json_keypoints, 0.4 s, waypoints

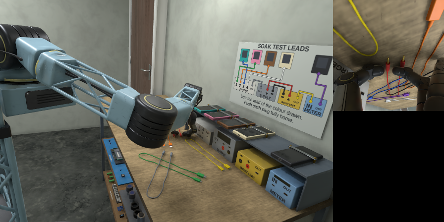R 703 -189 7, 19 30 -93, -68 73 9, 18, tips 0 -22 157, 30 123 158, 0 19 159, -30 123 158. Base. Camera -140 -821 489, 71 63 -32, 68 -73 7
{"arm": {"points": [680.0, -225.1, 118.7, 715.8, -202.8, 4.8, 689.8, -175.1, 8.4], "thumb": [0.0, -22.1, 157.2], "index": [30.3, 123.4, 158.2], "middle": [0.0, 19.4, 159.0], "ring": [-30.3, 123.4, 158.2]}, "base": [0.0, 0.0, 0.000]}

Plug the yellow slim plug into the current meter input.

{"arm": {"points": [679.3, -224.6, 110.4, 716.1, -203.2, -3.6, 688.6, -174.0, 0.1], "thumb": [0.0, -22.3, 157.9], "index": [30.3, 125.2, 156.8], "middle": [0.0, 21.0, 161.6], "ring": [-30.3, 125.2, 156.8]}, "base": [0.3, 0.0, -0.001]}
